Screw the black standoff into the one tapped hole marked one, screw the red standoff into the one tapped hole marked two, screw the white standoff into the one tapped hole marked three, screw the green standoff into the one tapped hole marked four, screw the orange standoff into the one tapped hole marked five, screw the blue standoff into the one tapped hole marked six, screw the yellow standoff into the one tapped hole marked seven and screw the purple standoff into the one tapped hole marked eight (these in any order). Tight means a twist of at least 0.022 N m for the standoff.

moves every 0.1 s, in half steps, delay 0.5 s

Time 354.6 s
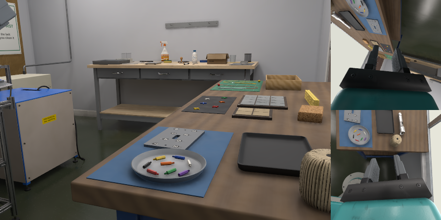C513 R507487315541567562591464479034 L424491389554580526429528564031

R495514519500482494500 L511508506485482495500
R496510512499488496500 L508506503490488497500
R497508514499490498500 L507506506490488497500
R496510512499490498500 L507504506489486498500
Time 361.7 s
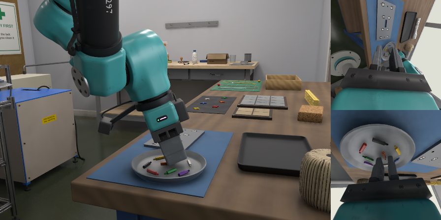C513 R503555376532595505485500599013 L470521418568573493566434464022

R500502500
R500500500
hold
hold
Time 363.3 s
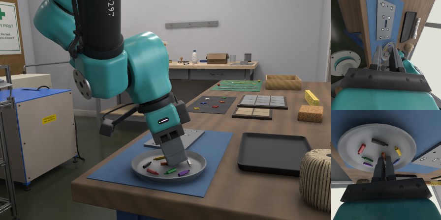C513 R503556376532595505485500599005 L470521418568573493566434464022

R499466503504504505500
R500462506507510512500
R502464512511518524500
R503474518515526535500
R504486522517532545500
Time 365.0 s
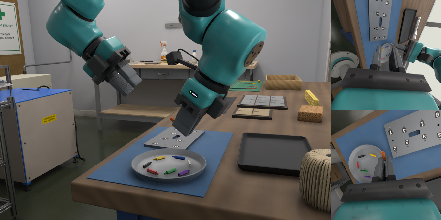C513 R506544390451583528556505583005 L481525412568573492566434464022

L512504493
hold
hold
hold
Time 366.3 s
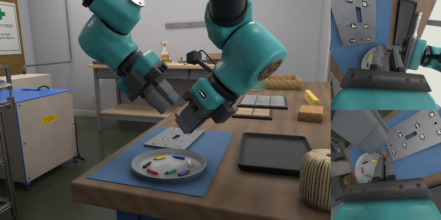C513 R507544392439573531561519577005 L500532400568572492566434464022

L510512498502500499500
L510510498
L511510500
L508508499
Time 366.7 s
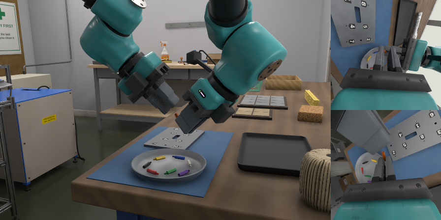C513 R507544392439573531561519577005 L501533400569572492566434464013

L504504499
L502500499
L502500499500500500487
hold
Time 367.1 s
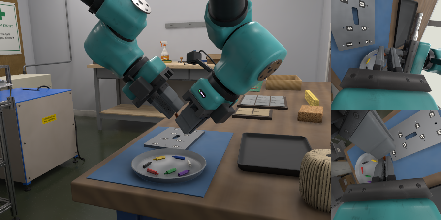C513 R507544392439573531561519577005 L503535400569572493566434463013

L500502500
L500500500
hold
hold
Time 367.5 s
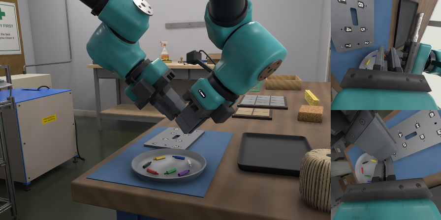C513 R507544392439573531561519577005 L504536400569572493566434463013

R500500500500500500510
R500500500500500500509
hold
hold
hold
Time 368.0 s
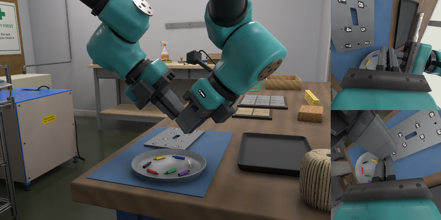C513 R507544392439573530561519577005 L504536400569572493566434463004

R507498495
R515496488
R530488471 L501502504507508502500
R545476455 L505502507519518504500
R561462436 L509502512534536506500
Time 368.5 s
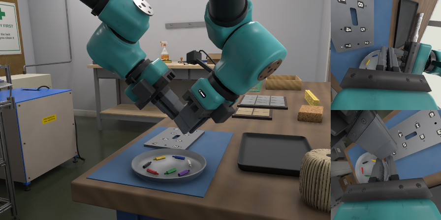C513 R507544392439573530561519577014 L504536400569572493566434463004

R569452424502498499500 L513504518548552507500
R572448419512484493500 L515506522556562511500
R564452426523472487500 L515506522556566513500
R543466451518480491500 L515512522554568511500
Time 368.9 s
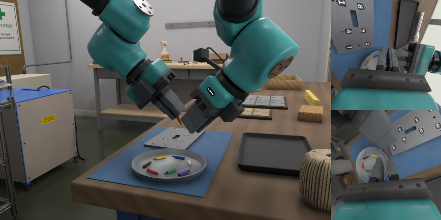C513 R511542387439573531561519577014 L504537400568573493564436458004

R522482474506492498500 L515520522549568511500
R509494490 L511528517538554511500
L507528512526538507500
L504528505514520503500
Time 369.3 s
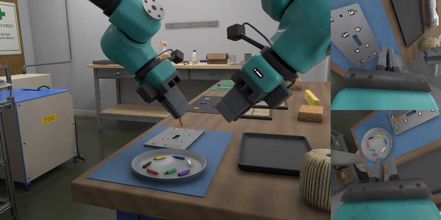C513 R526531371439573531556512582014 L507537404560580495542463417004

L501526502
L500518500
L500510500
L500502500500500500500
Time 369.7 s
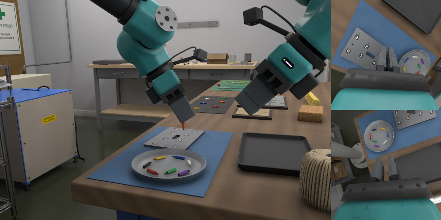C513 R531527365439573531550506586014 L510542408551586497501496400004

hold
hold
hold
hold
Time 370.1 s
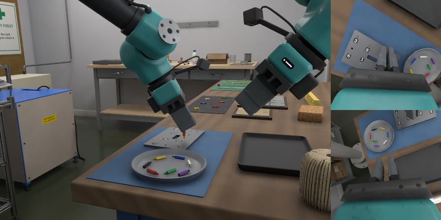C513 R531528366439573531550506586014 L510547409550587498496500400004

L498502501
L496502500
L493502498
L493504498
hold
L502504499
L504504500
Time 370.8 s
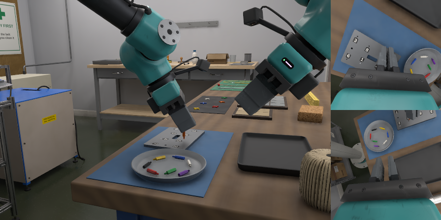C513 R531528366439573531550506586014 L510547409550587498496500400004

L504504500
L504502500
L504502500
L503502501
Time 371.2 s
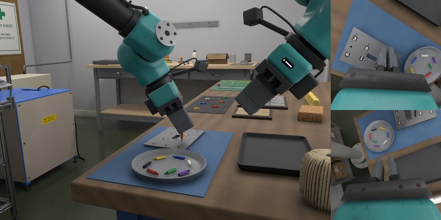C513 R531528366439573531550506586014 L509548409550586498496500400004

L503502501
L502502499
L500502500
hold
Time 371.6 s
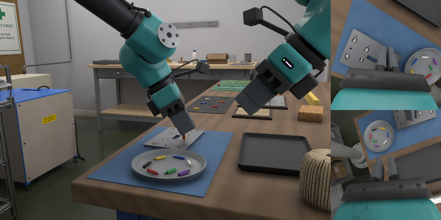C513 R531528366439573531550506586014 L510549409550587498496500400004

L500504500
hold
L500500500
hold
hold
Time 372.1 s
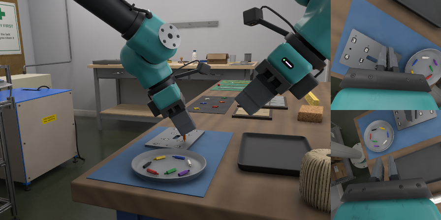C513 R531528366439573531550506586014 L510549409550587498496500400004

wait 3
L501502497500514504500
L501502497502532510500
L500502496502548510500
L500502494501562504500
L496502495495568491500
L493500498489568483500
L493500498490568485500
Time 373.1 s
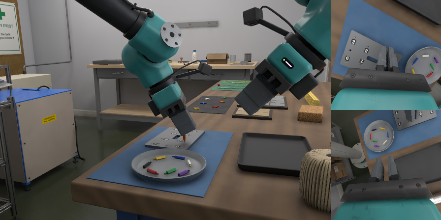C513 R531528366439573531550506586014 L510549409547588494488500401004

L495500498493566492500
L497502497500556500500
L499502496508538505500
L501498497508522503500
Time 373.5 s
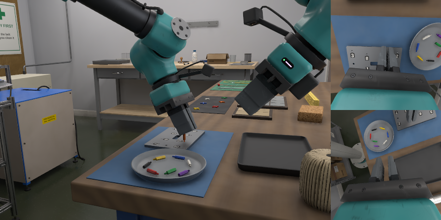C513 R531528366439573531550506586014 L510549407541588476450499413004

L502494499
L500494500
hold
hold
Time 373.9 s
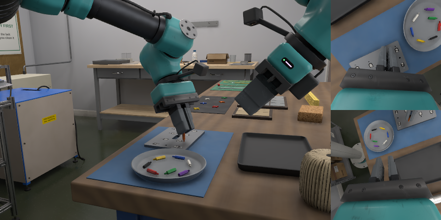C513 R531528366439573531550506586014 L508549407527585454414499449004

hold
hold
L499502498
L499506498500500500510
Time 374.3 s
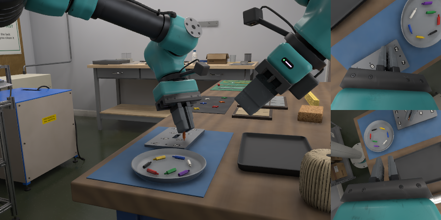C513 R531528366439573531550506586014 L508548407523586455411500454004

L500506500500500500508
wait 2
L500500500500496500500
L502500499501482502500
L503500501503464501500
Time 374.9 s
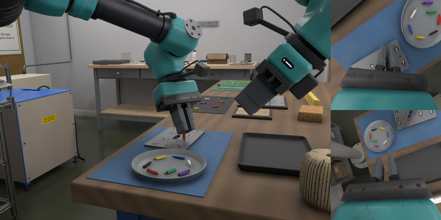C513 R531528366439573531550506586014 L508549406523586455411500454011

L504500505506438504500
L503500507507418508500
L502502506509420513500
L498504507510432520500
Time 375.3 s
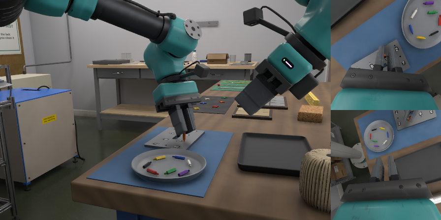C513 R531528366439573531550506586014 L508549407524586456413500451012

L500504504510436522500
L498504505507436525500
L497502503504438526500
L497504503502436527500
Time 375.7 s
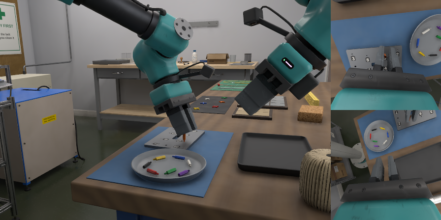C513 R531528366439573531550506586014 L509549408538589475446499416012

L494504502496426529500
L494506500493414531500
L496504500490408525500
L498502501491406516500
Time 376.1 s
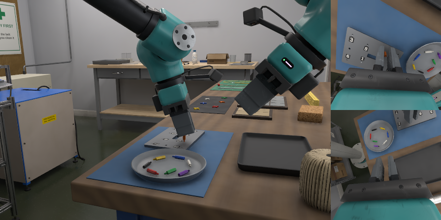C513 R531528366439573531550506586014 L509550409528596497493499400012

L498502501493402509500
L499502498497404503500
L500500500500404500500
L500500500500404500500
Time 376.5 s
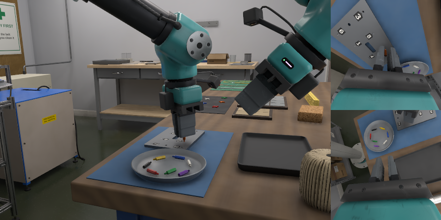C513 R531528366439573531550506586014 L508551409506600503550499413012

L498500501500404500500
L500500500502406499500
L500500500502404499500
L500500500500404500500
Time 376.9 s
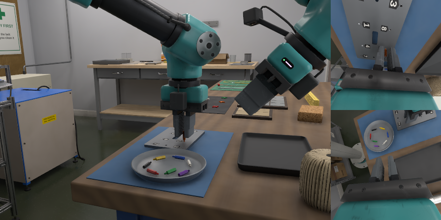C513 R531528366439573531550506586014 L507551409500600500592500460012

L500500500500404500500
L500500500500404500500
L500498500500404500500
L500500500500406500500
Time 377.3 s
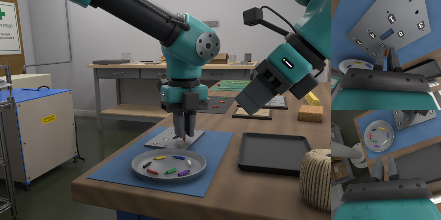C513 R531528366439573531550506586014 L507551409500600500592500540012

L500500500500422500500
L500500500501444502500
L500500500501470502500
L502500499500490500500
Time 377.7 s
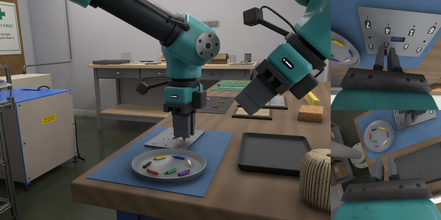C513 R531528366439573531550506586014 L507551409500600500542500591012

L500500500
hold
hold
hold
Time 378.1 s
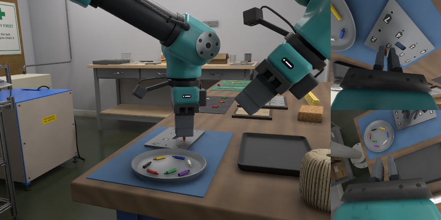C513 R531528366439573531550506586014 L507551409500600500491500600012

hold
L499502498500504500496
L499502498500520500500
L500500500500540500497
L500500500500568500497
L500500500499592498500
L500500500499602498500
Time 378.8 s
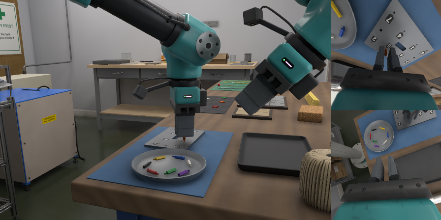C513 R531528366439573531550506586014 L507551409500600500489500599012

L500500500500606500500
L500500500500604500504
L500500500498606501500
L500500500498606501500
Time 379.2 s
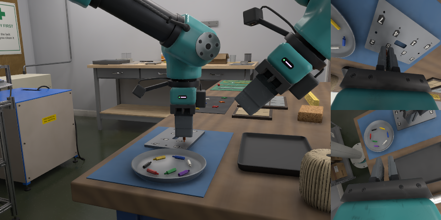C513 R531528366439573531550506586014 L507552409500600500520500598005

L500500500500604500500
L500500500500604500500
L500500500500604500500
L500500500499604498500
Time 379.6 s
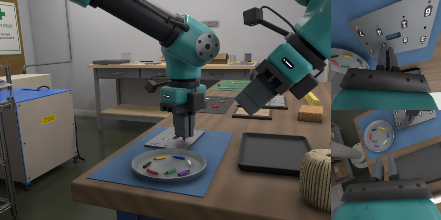C513 R531528366439573531550506586014 L507552409500600500583500555004

L500500500500604500500
L500500500500606500500
L500500500498604501500
L500500500498604501500
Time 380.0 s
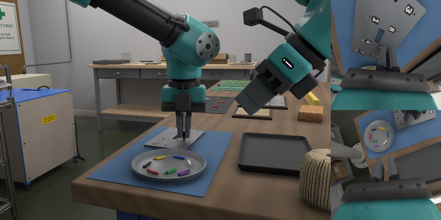C513 R531528366439573531550506586014 L507552409500600500599500488004

L500500500500604500500
L500500500499606498500
L500500500499606498500
L500500500500604500500
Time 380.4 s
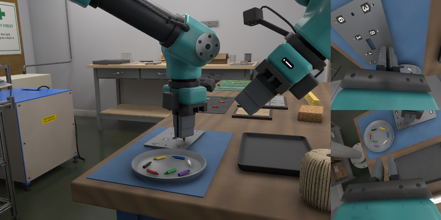C513 R531528366439573531550506586014 L507552409500600500553500415004

L500500500502604499500
L500500500500606500500
L501500502500606500500
L501500502499604498500
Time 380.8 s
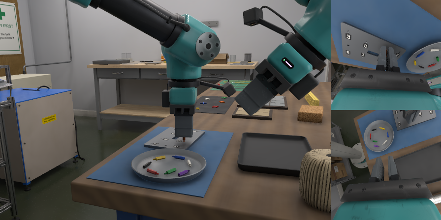C513 R531528366439573531550506586014 L507552409500600499476499403004

L500500500499604498500
L500500500500606500500
L500500500500604500500
L500500500500604500500
